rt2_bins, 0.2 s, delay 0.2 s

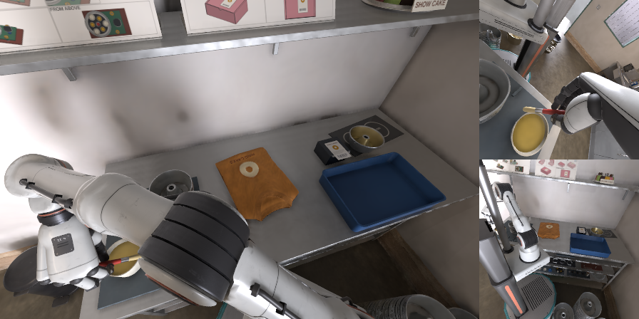R -44 588 1041, -4 13 -99, -66 -75 -8, 7, tips 21 51 176, 34 80 178, 9 79 179, -14 60 79, -31 60 72. Base. Head 26 50. Camera 8 193 1645, 58 28 -77, 44 -90 0

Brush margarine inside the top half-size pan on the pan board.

0 128 135 127 134 130 126 254 128 128 128 128 128 128 128 128 128 128 128 128 128 128 128 128 128 128 128 128
